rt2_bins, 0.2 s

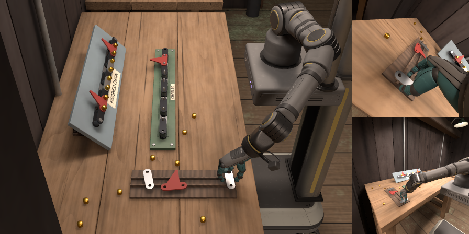R 290 526 27, 0 0 -100, 100 1 0, 17, tips 13 19 105, 13 60 106, 6 37 62. Base. Camera 448 1321 984, 0 -74 -67, -100 0 0

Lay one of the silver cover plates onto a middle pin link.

0 128 128 128 128 128 128 207 128 130 128 128 127 128 128 128 128 128 128 128
